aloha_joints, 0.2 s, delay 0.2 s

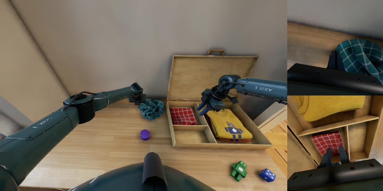R joints 93 51 -113 84 -74 62 113, 516 -282 859, 3 23 -97, -100 -5 -5, 25. L joints 68 5 -91 41 -119 55 45, 652 80 751, 38 0 -93, -1 -100 0, 2. Torso joints 384. Base. Head 4 42. Camera 112 6 1319, 74 5 -67, 7 -100 0
[1.185, 0.091, -1.587, 0.710, -2.080, 0.956, 0.780, 0.02, 1.632, 0.894, -1.980, 1.466, -1.289, 1.075, 1.980, 0.23, 0.384, 0.000, 0.000, 0.000, 0.070, 0.732]

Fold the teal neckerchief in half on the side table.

[1.195, 0.106, -1.588, 0.746, -2.081, 0.972, 0.797, 0.05, 1.632, 0.895, -1.980, 1.466, -1.289, 1.075, 1.980, 0.23, 0.384, 0.000, 0.000, 0.000, 0.069, 0.732]
